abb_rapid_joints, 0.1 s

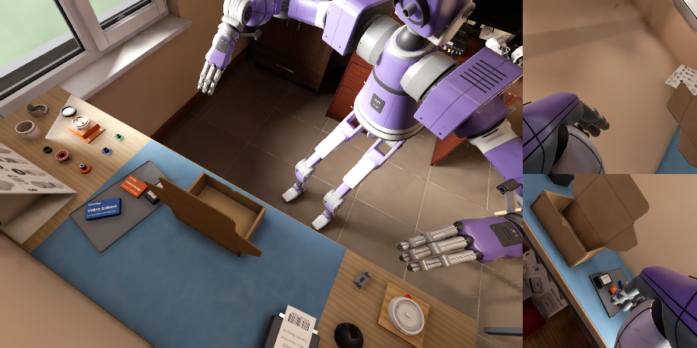R joints 24 76 13 118 80 -60 -20, 477 -357 201, 27 -15 -95, 75 65 11, 96, tips 15 -12 123, 21 106 124, 4 106 125, -13 107 122. L joints 6 72 50 118 97 -51 -8, 472 363 359, 54 -24 -81, -74 33 -59, 96, tips 15 12 123, 21 -106 124, 4 -106 125, -13 -107 122. Torso joints 431. Base. Camera 796 267 786, -36 -36 -86, -81 58 9
T_ROB_R: MoveAbsJ [23.8,75.7,13.4,117.8,79.7,-60.2,-20.5], vmax, fine, tool0;
T_ROB_R: g_MoveTo 96.0;
T_ROB_R: Set_thumb [15.0,-12.1,123.0];
T_ROB_R: Set_index [21.1,105.8,124.2];
T_ROB_R: Set_middle [4.0,106.4,125.3];
T_ROB_R: Set_ring [-12.5,106.8,121.6];
T_ROB_L: MoveAbsJ [6.0,72.2,50.3,117.8,96.8,-50.6,-8.2], vmax, fine, tool0;
T_ROB_L: g_MoveTo 96.0;
T_ROB_L: Set_thumb [15.1,12.0,123.1];
T_ROB_L: Set_index [21.1,-105.8,124.2];
T_ROB_L: Set_middle [4.0,-106.3,125.3];
T_ROB_L: Set_ring [-12.5,-106.9,121.6];
Set_torso [430.9];
Set_base [0.0,0.0,0.0];

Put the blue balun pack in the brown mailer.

T_ROB_R: MoveAbsJ [23.8,75.7,13.5,117.7,79.8,-60.3,-20.6], vmax, fine, tool0;
T_ROB_R: Set_thumb [14.9,-12.0,123.1];
T_ROB_R: Set_index [21.1,105.6,124.3];
T_ROB_R: Set_middle [3.9,106.3,125.3];
T_ROB_R: Set_ring [-12.6,106.7,121.6];
T_ROB_L: MoveAbsJ [6.0,72.3,50.3,117.9,96.7,-50.5,-8.0], vmax, fine, tool0;
T_ROB_L: Set_thumb [15.0,12.0,123.1];
T_ROB_L: Set_index [21.1,-105.6,124.2];
T_ROB_L: Set_middle [3.9,-106.2,125.3];
T_ROB_L: Set_ring [-12.6,-106.9,121.5];
Set_base [14.7,-25.1,2.1];
